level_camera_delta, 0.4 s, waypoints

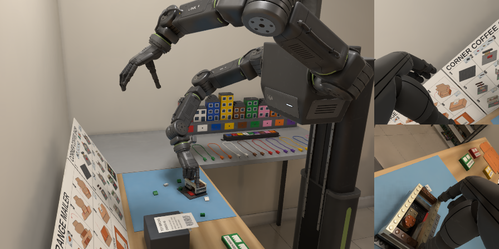R 24 562 1126, -2 100 -2, 52 0 -85, 55, tips 12 -7 104, 13 85 105, 5 38 53, -9 36 47, -18 35 43. L -129 163 920, 0 100 0, 96 0 27, 81, tips 13 10 103, 18 -89 104, 3 -90 105, -11 -90 102, -24 -88 86. Base. Camera 1412, 0 29 96, 100 -1 0

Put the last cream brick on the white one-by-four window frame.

R500487500500500500504t500497499i500503499m500499504r500500502l500499501 L500500500 B500500500
